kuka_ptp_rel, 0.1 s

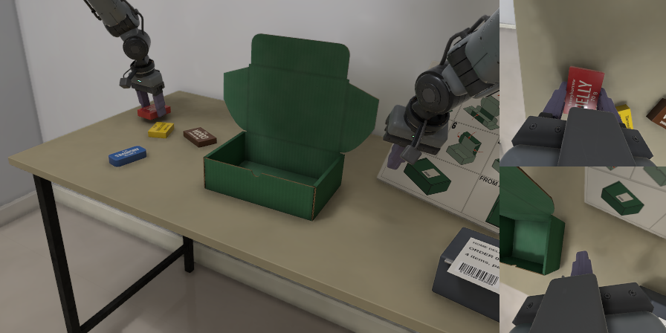R joints -21 53 -32 106 -22 -19 49, 274 -245 139, 32 41 -85, 51 -84 -21, 0. L joints -6 44 -15 56 -36 -19 50, 311 548 31, 20 2 -98, 9 -100 0, 57. Torso joints 685. Base. Camera -508 -556 522, 67 58 -45, 66 -75 2

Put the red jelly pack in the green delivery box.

R: GRIP(0.2)
L: PTP_REL {A1 -4.44, A2 1.45, A3 2.09, A4 7.05, A5 -0.56, A6 -2.38, A7 3.72}
L: GRIP(54.4)
